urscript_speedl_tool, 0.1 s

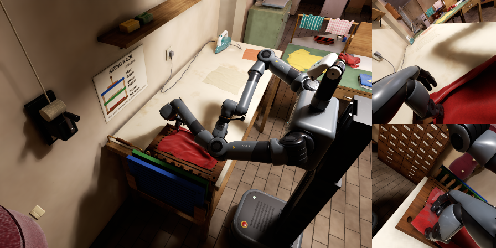R 191 986 872, 0 100 0, -54 0 -84, 41, tips 17 18 124, 26 75 125, 6 75 124, -15 76 121. L -31 989 1020, 1 100 2, -41 2 -91, 45, tips 17 -16 123, 26 -78 124, 6 -78 124, -15 -78 121. Base. Camera 1885, 0 69 73, 100 0 0

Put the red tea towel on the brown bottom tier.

speedl(in_tool([0.002, -0.001, 0.014, 0.00, 0.00, 0.00]), a=5) # right
rq_move(145) # right
set_thumb([0.000, 0.000, 0.000]) # right
set_index([0.000, 0.000, 0.000]) # right
set_middle([0.000, 0.000, 0.000]) # right
set_ring([0.000, 0.000, 0.000]) # right
speedl(in_tool([-0.002, 0.002, 0.017, 0.00, 0.00, 0.00]), a=5) # left
rq_move(133) # left
set_thumb([0.000, 0.000, 0.000]) # left
set_index([0.000, 0.000, 0.000]) # left
set_middle([0.000, 0.000, 0.000]) # left
set_ring([0.000, 0.000, 0.000]) # left
set_base([0.000, 0.000, 0.00])
